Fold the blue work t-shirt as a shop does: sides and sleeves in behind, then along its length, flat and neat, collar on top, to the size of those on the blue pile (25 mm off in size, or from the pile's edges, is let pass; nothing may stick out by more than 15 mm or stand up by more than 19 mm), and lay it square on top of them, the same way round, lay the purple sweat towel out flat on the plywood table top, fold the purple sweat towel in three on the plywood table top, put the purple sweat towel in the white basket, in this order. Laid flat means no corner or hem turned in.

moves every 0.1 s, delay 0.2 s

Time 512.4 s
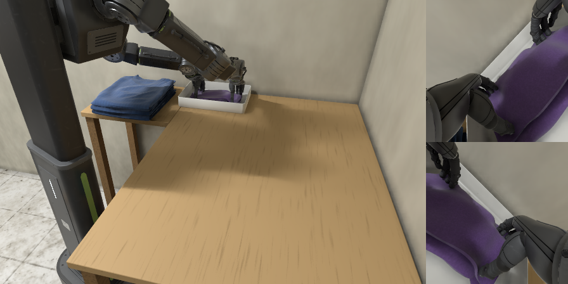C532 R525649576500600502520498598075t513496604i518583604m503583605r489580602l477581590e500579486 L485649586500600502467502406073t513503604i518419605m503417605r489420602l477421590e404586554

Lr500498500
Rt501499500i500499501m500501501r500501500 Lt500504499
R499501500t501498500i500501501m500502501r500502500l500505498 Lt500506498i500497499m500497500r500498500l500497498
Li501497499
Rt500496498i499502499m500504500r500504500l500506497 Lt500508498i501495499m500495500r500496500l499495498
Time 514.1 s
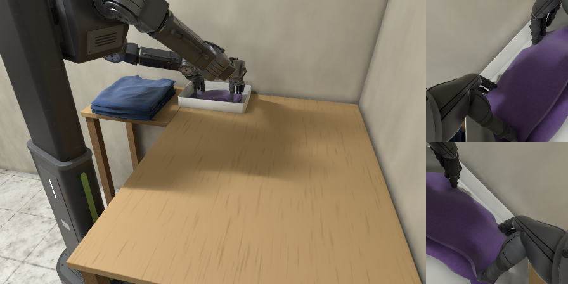C532 R525649576500600502520498598081t513491602i517592603m503591605r489590602l477585587e499579486 L485649586500600502467502406081t513512601i518413605m504407604r489410602l476412586e404586553

R499501500t500502500m500499500 L499501500t499498501i500497499m500503501
Rt500501500i500498501 Lt500497501
Rm500499500
Lt500496501m500502500
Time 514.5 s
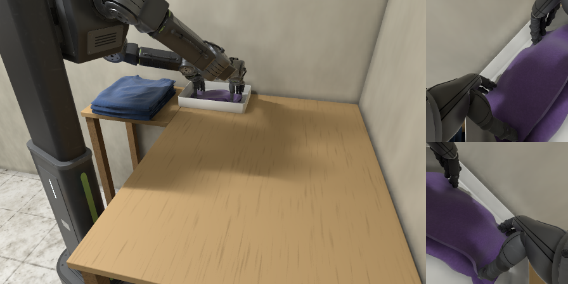C532 R525649576500600502520498598081t513493603i517590604m503591605r489590602l477585587e499579486 L485649586500600502467502406081t514512602i518410604m504409605r489410602l476412586e404586553

Ri501498501 Li500501500m500502500
Rm500499501 Lt500495501
hold
Rm500498500 L499501500500500499500t499495501
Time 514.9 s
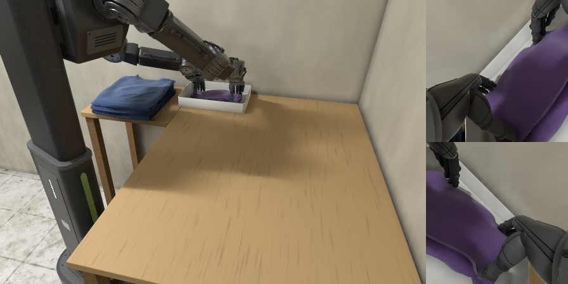C532 R525649576500600502520498598081t513493603i518589604m503591605r489590602l477586587e499579487 L485649586500600502467502406081t514511602i518410604m503411605r489410602l476412586e404586553

Rm500498500l500502499 Lt502496501
Ri500499500 Lt499497501i500501501
Lt502498501
R499501499 Lt499497501
Rm500499501 Lt502497501
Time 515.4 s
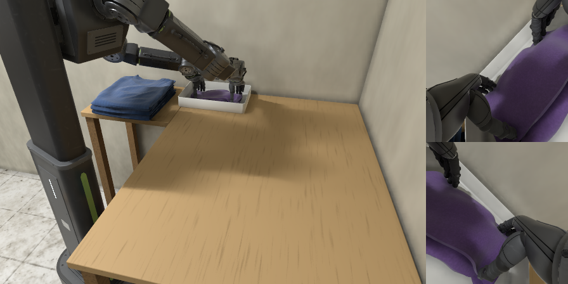C532 R525649576500600502520498598081t513493603i518588604m503590605r489590602l477587586e499579487 L485649586501600501467501406081t514509602i518410603m503411605r489410602l476412586e404586553

Ri500502499 Lt499497500i500501500
Rt499501500i500503499 Lt502498501
Lt499497501m500500501
Ri500503499 Lt502497501
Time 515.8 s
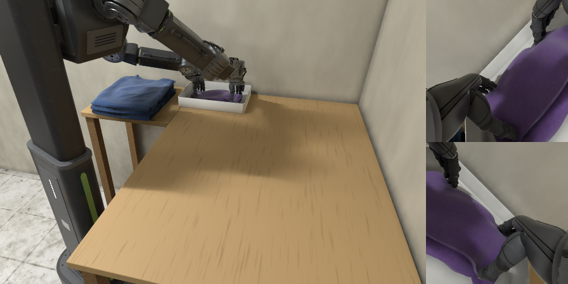C532 R525649576500600502520498598081t513493603i518587605m503590605r489590602l476588586e499579487 L485649586501600501467501406081t514509602i518411604m503411605r489410602l476412586e404586553

Ri500503499
Lt500497501
Lt502498501i500501500
L499500499t499497501i500503501
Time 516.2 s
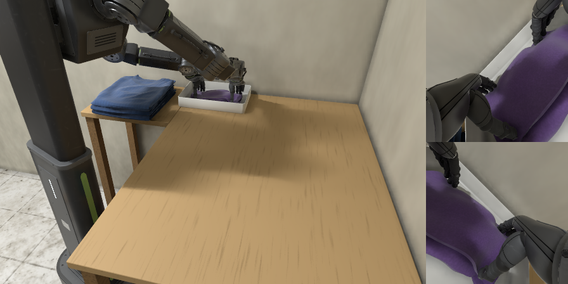C532 R525649576500600502520498598081t513493603i518590604m503590605r489590602l476588586e499579487 L485649586501600501467501406081t514509602i518411604m503411606r489410602l476412586e404586553

Ri500499500 Lt502498501i500504501m500499499
L499501499t499497500i500505501
Lt502498500i500505501
Li500504501
Ri500499501 Lt499498501i500504501
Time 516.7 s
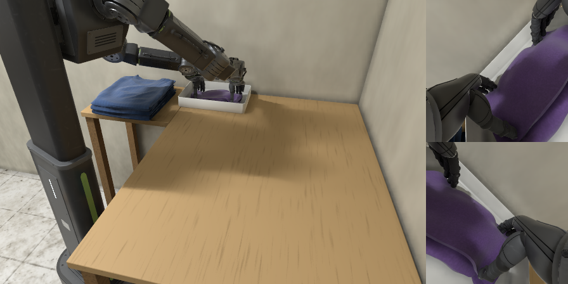C532 R525649576500600502520498598081t513493603i518590604m503590605r489590602l476588586e499579487 L485649586501600501467501406081t514509602i518414605m503410605r489410602l476412586e403587553

Lt502498501i500504501
Rm500499500 Lt499497501i500505501
Rt500501500 Lt502498500
Lt499498500i500504501
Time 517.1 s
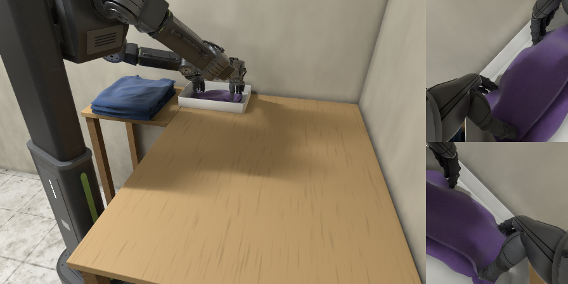C532 R525649576500600502520498598081t513493603i518590604m503590605r489590602l476588586e499579487 L485649586501600501467501406081t514509602i517417605m503410605r489410602l476412586e404587553

Lt502498501
Lt499497501i500503501
Lt502498501
Lt499497500
Lt502498500
R498502499 Lt499498500i500501500
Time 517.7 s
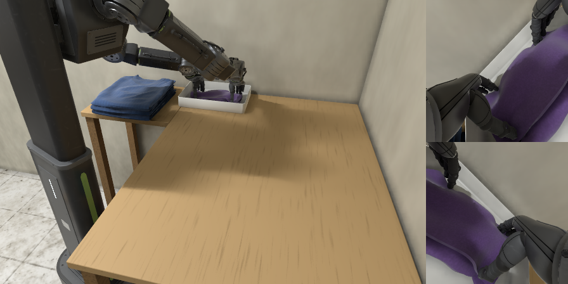C532 R525649576500600502520498598081t513493603i518590604m503590605r489590602l476588586e499579487 L485649586501600501467502406081t514509602i517421607m503410605r489410602l476412586e404587553

R498501499t501500500 Lt502498501
Rm500498500 Lt499498501
R499501499 Lt502498501i499500500
Lt499498501i500499500
Lt502498501
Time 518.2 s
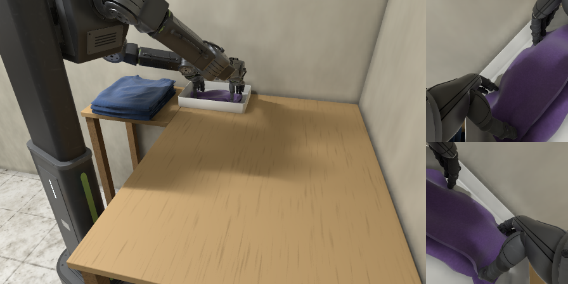C532 R525650576501600502520498598081t513493603i518590604m503590605r489590602l476588586e499579487 L485649586501600501467502406081t514509602i517421606m503410605r489410602l476412586e404587553

Ri500499500 Lt499498500
Rm500498501 Lt502498500
L499501500t499498500i500499500
Lt502498500
Lt499498500
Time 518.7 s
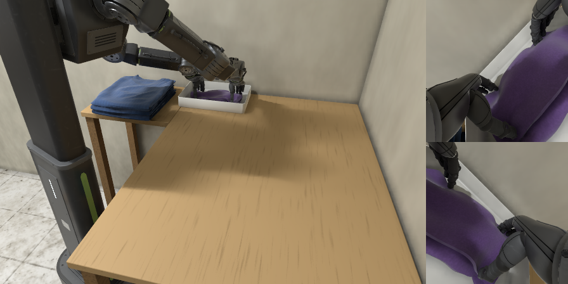C532 R525650576500600502520498598081t513493603i518589604m503590605r489590602l476588586e499579487 L485649586501600501467502406081t514509602i517420606m503410605r489410602l476412586e403587553

Lt502499500i500499499
Ri500498500 Lt499499501i500498499
Lt502499501
Rm500499501 Lt499498501
Ri500497501 Lt500498500
Ri500495502
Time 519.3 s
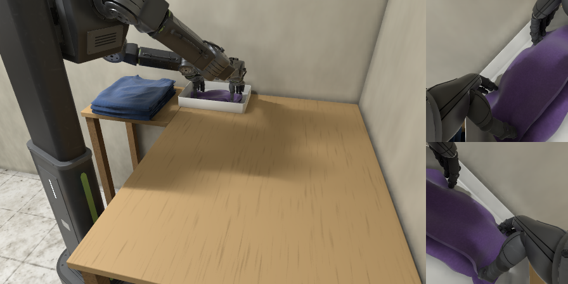C532 R525650576500600502520498598081t513493603i518588604m503589605r489590602l476588586e499579487 L485649586501600501467502406081t515508602i517418606m503410605r489410602l476412586e404587553

Ri499494502 Lt502499500i500501500
Ri499493502 Lt499499500
R498500499i499493502 L499500500t501499501i500502501
R498498499i500493501 L499497500t499498501
